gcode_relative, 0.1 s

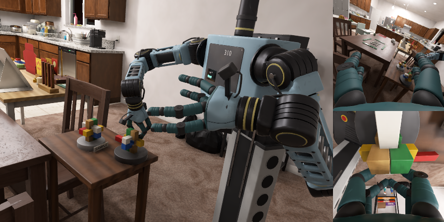R 312 -215 846, -31 -22 -93, 53 -85 3, 17, tips 18 -16 131, 19 17 131, -19 5 126, -19 -5 127. L 406 268 1125, 65 -76 -7, -69 -63 36, 112, tips 19 66 131, 19 -66 131, -19 -66 131, -19 66 131. Base. Camera 602 697 1251, -38 -88 -30, -93 36 11

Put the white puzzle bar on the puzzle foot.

T1 G91 G1 X0.0 Y0.0 Z0.0 A0.0 B0.0 C0.0 S1.8
